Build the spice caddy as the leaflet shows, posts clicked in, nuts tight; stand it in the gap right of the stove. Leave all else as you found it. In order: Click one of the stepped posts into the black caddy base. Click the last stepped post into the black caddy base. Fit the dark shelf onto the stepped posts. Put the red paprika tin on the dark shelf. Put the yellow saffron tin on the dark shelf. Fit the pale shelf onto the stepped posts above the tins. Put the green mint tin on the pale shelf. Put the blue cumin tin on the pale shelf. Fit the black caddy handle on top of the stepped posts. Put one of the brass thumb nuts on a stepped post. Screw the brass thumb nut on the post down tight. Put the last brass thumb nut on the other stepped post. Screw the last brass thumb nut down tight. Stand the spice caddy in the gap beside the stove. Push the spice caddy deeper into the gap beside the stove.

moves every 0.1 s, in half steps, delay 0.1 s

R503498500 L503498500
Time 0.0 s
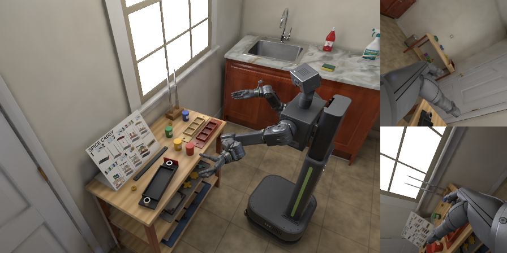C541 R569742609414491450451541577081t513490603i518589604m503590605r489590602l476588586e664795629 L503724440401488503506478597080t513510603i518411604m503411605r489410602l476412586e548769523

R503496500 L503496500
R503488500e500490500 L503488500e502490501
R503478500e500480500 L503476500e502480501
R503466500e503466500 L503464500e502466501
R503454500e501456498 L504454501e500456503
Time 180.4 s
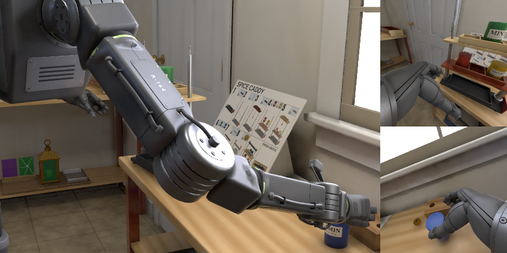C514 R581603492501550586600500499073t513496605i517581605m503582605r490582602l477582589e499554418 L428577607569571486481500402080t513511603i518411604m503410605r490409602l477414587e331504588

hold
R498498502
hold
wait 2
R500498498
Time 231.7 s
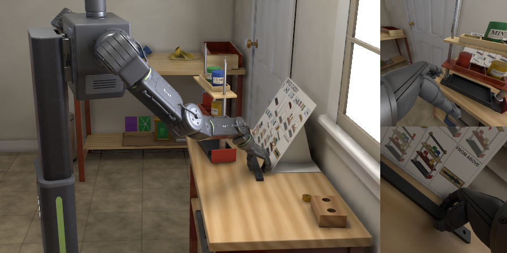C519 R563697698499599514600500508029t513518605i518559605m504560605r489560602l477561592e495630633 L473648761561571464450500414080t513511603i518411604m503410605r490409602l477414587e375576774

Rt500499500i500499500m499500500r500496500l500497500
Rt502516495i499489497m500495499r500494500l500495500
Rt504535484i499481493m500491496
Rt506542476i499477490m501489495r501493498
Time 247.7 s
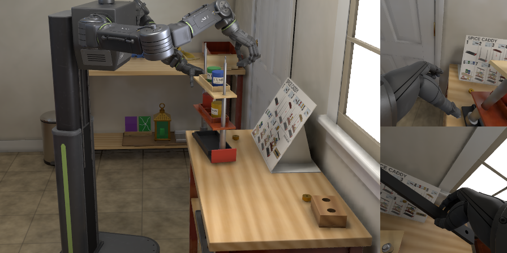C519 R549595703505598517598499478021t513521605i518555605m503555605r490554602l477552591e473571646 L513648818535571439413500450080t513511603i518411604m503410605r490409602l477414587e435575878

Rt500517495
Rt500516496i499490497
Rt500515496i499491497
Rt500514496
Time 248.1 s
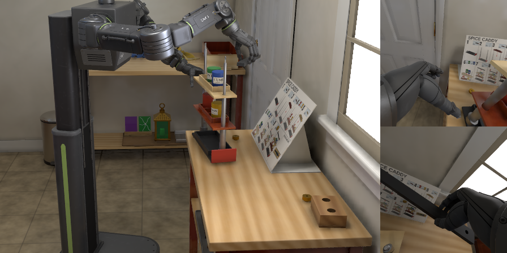C519 R549595704505598517598499478021t513521605i518555605m503555605r490554603l477552591e473571646 L513648818535571439413500450080t513511603i518411604m503410605r490409602l477414587e435575878

Ri500491498
Rt500514497
Ri500492498m501498500
Rt500513497
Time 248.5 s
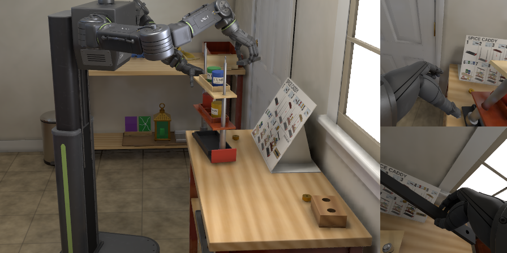C519 R549595703505598517598499478022t513521605i518555606m503554605r490554603l477552591e473571646 L513648818535571439413500450080t513511603i518411604m503410605r490409602l477414587e435575878

Rt500511497i500493498
Rt499509498i500495498m500499499
Rt499507499i499496499l501500500
hold
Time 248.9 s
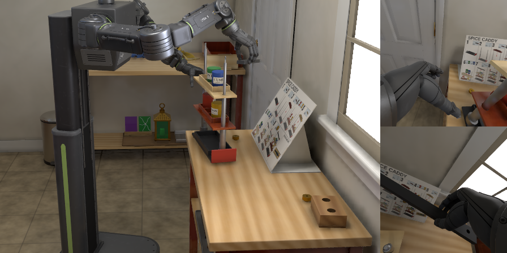C519 R549595704505598517598499478022t512520605i518555605m504555605r490553603l477552591e473571646 L513648818535571439413500450080t513511603i518411604m503410605r490409602l477414587e435575878

Rt500510498i499496499m500497499
Rt500507498l499501500
Rt500498501i500504501m500500501r500503500l499505500
Rt500495501
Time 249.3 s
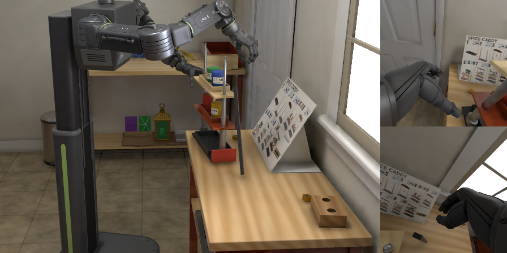C519 R549595704505598517598499478010t512529603i517550604m503553604r490552602l478553591e473571646 L513648818535571439413500450080t513511603i518411604m503410605r490409602l477414587e435575878

hold
Rm500501500
hold
hold
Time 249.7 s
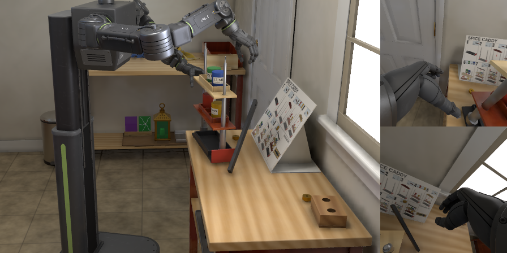C519 R549595703505598517598499478018t512524604i517555605m503555605r490555602l477557591e473571646 L513648818535571439413500450080t513511603i518411604m503410605r490409602l477414587e435575878

hold
hold
hold
hold
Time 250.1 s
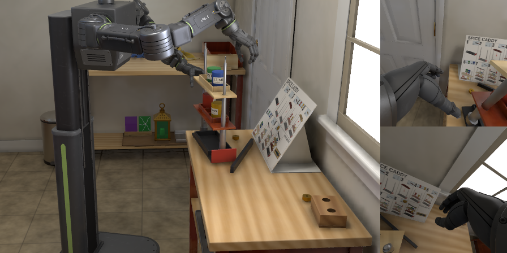C519 R549595703505598517598499478018t512524604i517555605m503555605r490555602l477557591e473571646 L513648818535571439413500450080t513511603i518411604m503410605r490409602l477414587e435575878

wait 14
R489480512500494500500e501478502
R481460525500488500500e499448504
R477444544502480499500e498430507
R473442558501476497500e498426511
R472446573501466497500e503430520
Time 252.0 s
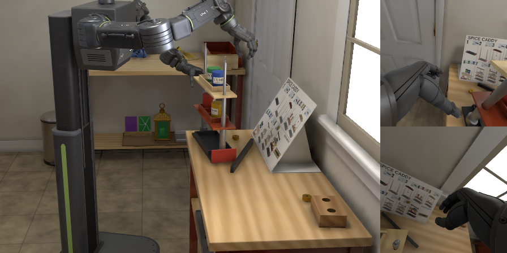C519 R547591707504598518599498484018t512524604i517555605m503555605r490555602l477557591e473565647 L513648818535571439413500450080t513511603i518411604m503410605r490409602l477414587e435575878

R472456584502460499500e506446523
R470472586504454499500e513470525
R468486585504454499500
R464500574504460499500
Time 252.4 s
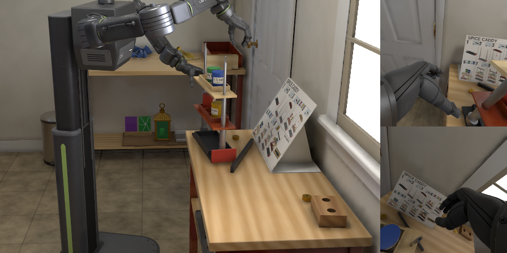C519 R542583720501598519600498505018t512524604i517555605m503555605r490555602l477557591e474555650 L513648818535571439413500450080t513511603i518411604m503410605r490409602l477414587e435575878

R460508562504468499500
R455510547504478499500
R452508538504486499500
R451508529
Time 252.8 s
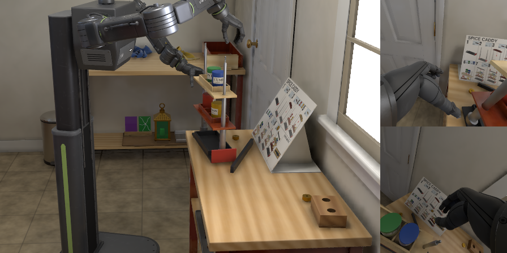C519 R535584733498598521597496525018t512524604i517555605m503555605r490555602l477557591e476556653 L513648818535571439413500450080t513511603i518411604m503410605r490409602l477414587e435575878

R453510524502496499500
R463516517502496499500
R474522509502494499500
R484518503
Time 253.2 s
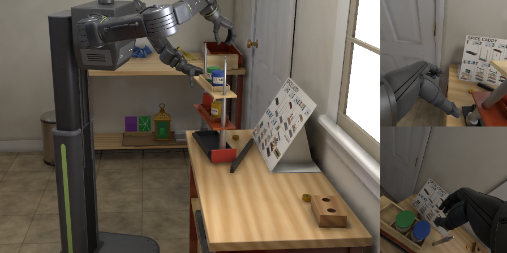C519 R529586737498598522596496528018t512524604i517555605m503555605r490555602l477557591e476557652 L513648818535571439413500450080t513511603i518411604m503410605r490409602l477414587e435575878

hold
hold
hold
R496500499
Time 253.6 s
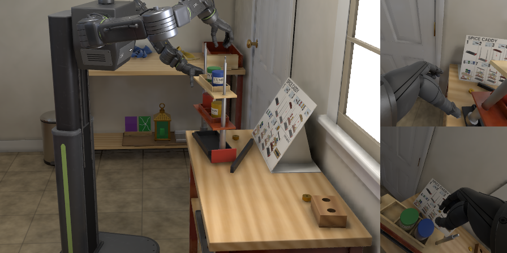C519 R528588737498598522595495530018t512524604i517555605m503555605r490555602l477557591e475558652 L513648818535571439413500450080t513511603i518411604m503410605r490409602l477414587e435575878

hold
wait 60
L509486508501502502500
L519474519499506503500
L529470528499510504500
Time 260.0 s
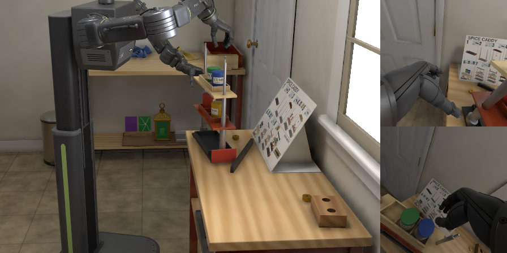C519 R527588738498598522595495530018t512524604i517555605m503555605r490555602l477557591e475558652 L513648818534571439413499451080t513511603i518411604m503410605r490409602l477414587e435575878

L531476534498516507500
L537490540498522511500
L541502547496526512500
L540518548496528512500
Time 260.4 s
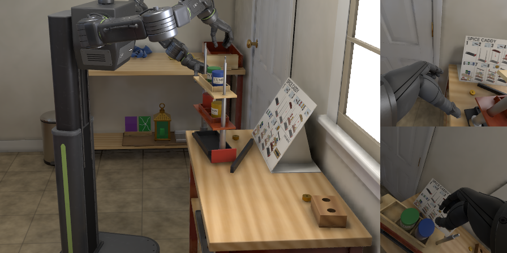C519 R527588738498598522595495530018t512524604i517555605m503555605r490555602l477557591e475558652 L518644824526572435409495458080t513511603i518411604m503410605r490409602l477414587e434572878

L535528545495526510500
L531536540495524510500
R497498497 L527552542495522510500
L524576545495520510500
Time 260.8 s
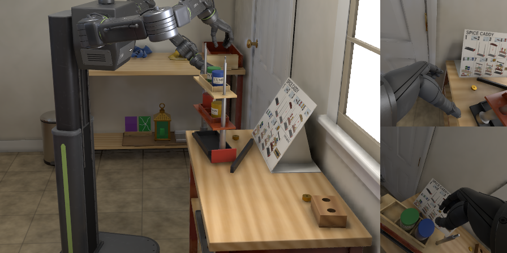C519 R528588738498598522595495530018t512524604i517555605m503555605r490555602l477557591e475558652 L524648832510571431405488473080t513511603i518411604m503410605r490409602l477414587e444567877

L514600546497516510500
L498616543
L483610531502496499500
L468594513504486492500
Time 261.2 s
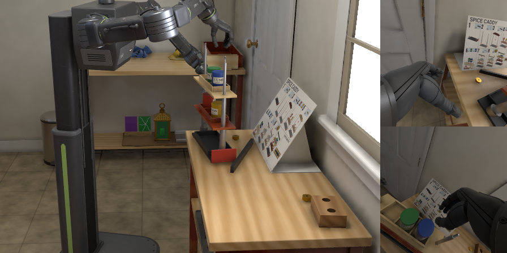C519 R528588737498598522595495530018t512524604i517555605m503555605r490555602l477557591e475558652 L527663839499569428403482483080t513511603i518411604m503410605r490409602l477414587e452578875

L459568497504480488500
L451544485504476488500
L445522476507476489500
L442504465507474489500
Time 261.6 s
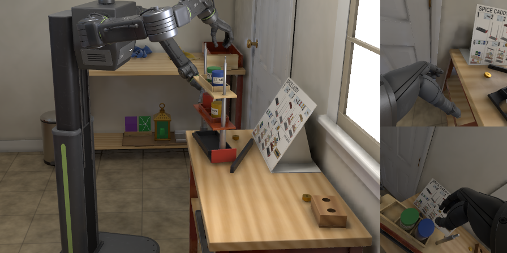C519 R527588737498598522595495530018t512524604i517555605m503555605r490555602l477557591e475558651 L522676840509570429404487475080t513511603i518411604m503410605r490409602l477414587e450585875

L438490460507474489500
L433478453507474489500
L424462444505474490500
L419446437506478492500
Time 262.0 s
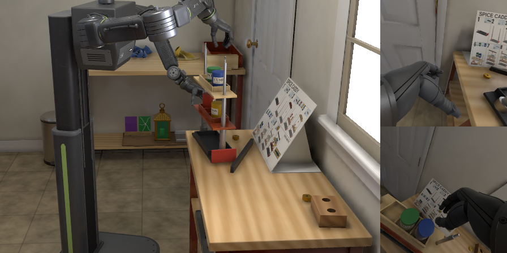C519 R527588737498598522595496530018t512524604i517555605m503555605r490555602l477557591e475558652 L513675834524570433408495461080t513511603i518411604m503410605r490409602l477414587e449581876

L424438437504484494500
L437442445503490497500
L454454459501494497500
L471468472
